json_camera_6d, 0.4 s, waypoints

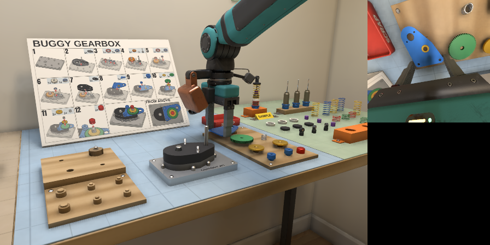R 94 16 774, 1 97 26, 47 22 -85, 72. Camera 1044, 0 -97 -26
{"arm": {"position": [0.094, 0.016, 0.774], "rotation": [0.883, -0.126, 0.452, 0.469, 0.223, -0.855], "gripper": 0.072}}

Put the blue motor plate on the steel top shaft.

{"arm": {"position": [0.091, 0.002, 0.764], "rotation": [0.883, -0.123, 0.453, 0.469, 0.229, -0.853], "gripper": 0.055}}
